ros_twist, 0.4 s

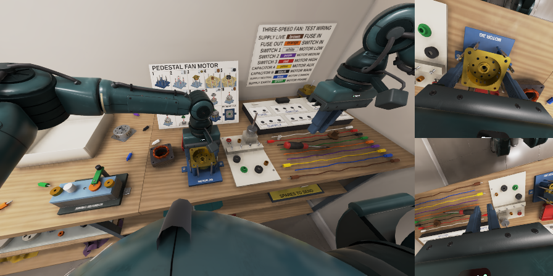R 337 -350 231, 1 0 -100, 1 100 0, 15. L 418 -47 73, -1 -1 -100, -1 100 -1, 88. Base. Head -10 45. Camera 110 -13 473, 70 -12 -71, -17 -99 0

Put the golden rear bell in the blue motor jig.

right_twist: {linear: {x: 0.000, y: 0.000, z: 0.000}, angular: {x: 0.00, y: 0.00, z: 0.00}}
right_gripper: {position: 0.015}
left_twist: {linear: {x: 0.000, y: -0.001, z: -0.018}, angular: {x: 0.00, y: 0.00, z: 0.00}}
left_gripper: {position: 0.078}
cmd_vel: {linear: {x: 0.000, y: 0.000}, angular: {z: 0.000}}
head: {pan: 0.00, tilt: 0.00}
